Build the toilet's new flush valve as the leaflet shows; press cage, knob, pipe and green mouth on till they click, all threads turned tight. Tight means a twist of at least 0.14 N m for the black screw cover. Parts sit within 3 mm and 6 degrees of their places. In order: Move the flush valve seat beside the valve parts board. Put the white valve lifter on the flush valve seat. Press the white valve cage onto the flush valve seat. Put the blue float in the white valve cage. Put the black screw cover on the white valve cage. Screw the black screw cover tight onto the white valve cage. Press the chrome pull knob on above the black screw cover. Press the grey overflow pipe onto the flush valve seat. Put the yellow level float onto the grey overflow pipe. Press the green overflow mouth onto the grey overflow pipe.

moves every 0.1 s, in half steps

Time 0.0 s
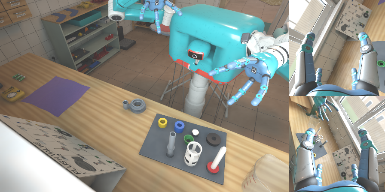C544 R515555420515533407401499484126t500427623i572500623m500572623r428500623e460575509 L557577341415533458458506590126t500573623i573500623m500427623r427500623e656604346

R501498502 L501498502
R501492502 L501492502
R501480502e502492492 L501480502e509474503
R503466501e501482487 L503466501e518452505
R504454502e501472487 L503454501e515442505
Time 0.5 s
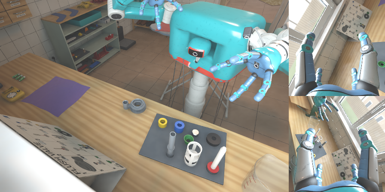C544 R515550420515533407401500484126t500427623i572500623m500572623r428500623e461573508 L557572341415533458458506590126t500573623i573500623m500427623r427500623e657598346

R502446503e504464488 L501446502e508438502
R500452500e502466492 L501452502e507446503
R500460500e501468494 L501460502e507456503
R501460502e501468494 L501458502e507456503
R501456502e501464494 L501454502e507452503
